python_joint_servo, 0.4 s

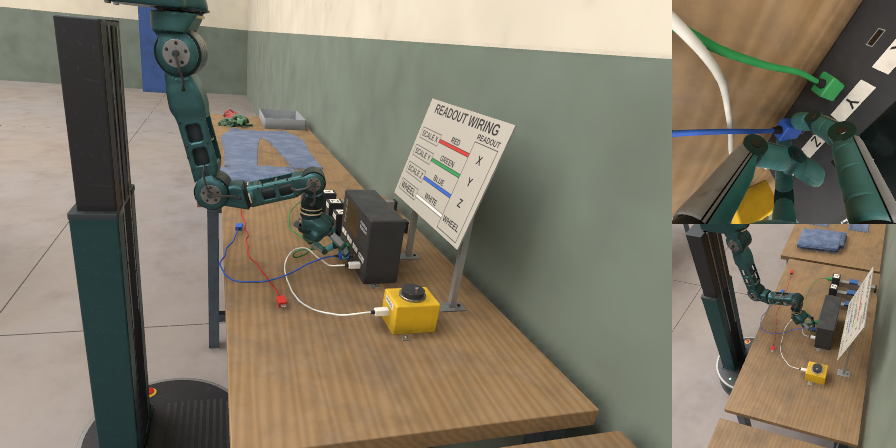R joints 9 6 100 0 -107 -10, 504 -48 43, 64 2 -77, 77 2 64, 28, tips 0 29 106, 16 9 153, -17 10 153. Torso joints 785. Base. Camera 173 -1224 620, 24 90 -37, 97 -22 9
arm.servo_j([0.155, 0.110, 1.753, 0.003, -1.862, -0.181])
arm.gripper.move(0.028)
arm.move_thumb(0.000, 0.029, 0.106)
arm.move_index(0.016, 0.009, 0.153)
arm.move_middle(-0.017, 0.010, 0.153)
torso.move(0.785)
base.move(0.000, 0.000, 0.000)

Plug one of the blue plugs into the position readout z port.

arm.servo_j([0.154, 0.119, 1.743, 0.004, -1.859, -0.179])
arm.gripper.move(0.013)
arm.move_index(-0.003, -0.002, 0.144)
arm.move_middle(0.005, -0.003, 0.141)
